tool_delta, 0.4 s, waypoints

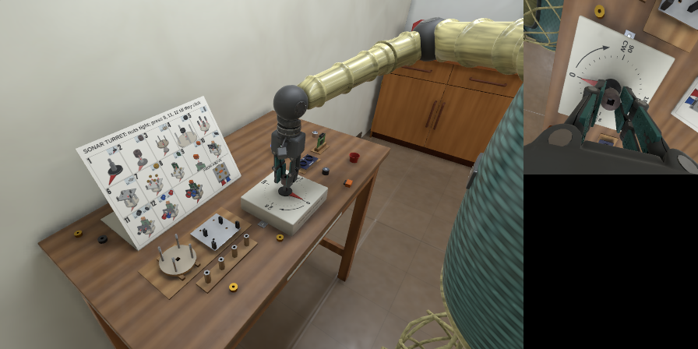R 71 537 720, 0 100 1, -84 -1 55, 27. Base. Camera 648, 0 59 81, 100 0 0

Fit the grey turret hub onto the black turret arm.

R499500507500500500473 B500500500
